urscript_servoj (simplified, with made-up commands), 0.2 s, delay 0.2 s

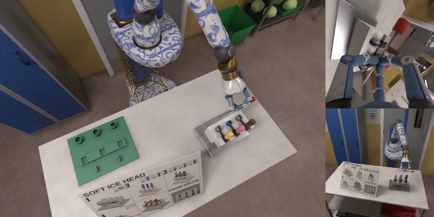R joints -2 28 12 108 -85 14 96, 663 90 191, 69 -1 -73, 72 -9 69, 1, tips 0 -12 132, 6 3 132, -6 3 132. Torso joints 577. Base. Camera 747 -327 886, -34 20 -92, 54 84 -2
servoj([-0.0382, 0.4865, 0.2160, 1.8871, -1.4900, 0.2443, 1.6804])
rq_move(253)
set_thumb([0.000, -0.012, 0.132])
set_index([0.006, 0.003, 0.132])
set_middle([-0.006, 0.003, 0.132])
set_torso([0.577])
set_base([0.000, 0.000, 0.0000])

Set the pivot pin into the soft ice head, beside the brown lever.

servoj([-0.2324, 0.6498, 0.2114, 1.7032, -1.6853, 0.3756, 1.9650])
rq_move(255)
set_thumb([0.000, -0.005, 0.127])
set_index([-0.004, -0.003, 0.124])
set_middle([0.004, -0.003, 0.124])
set_base([0.000, 0.000, 0.0001])
